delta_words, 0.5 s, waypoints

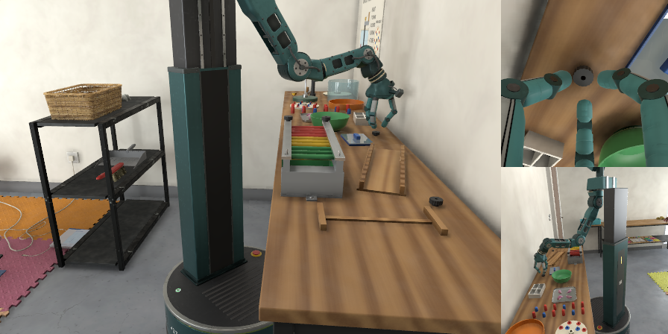R 454 308 1344, -1 100 0, -99 -1 10, 33, tips 0 -25 152, 22 12 152, -21 12 152. Base. Camera 355, 0 33 94, 100 1 0

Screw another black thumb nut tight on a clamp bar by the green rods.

R down 30 near 1 tipaway 0 open 1i500500500m500500500 B500500500
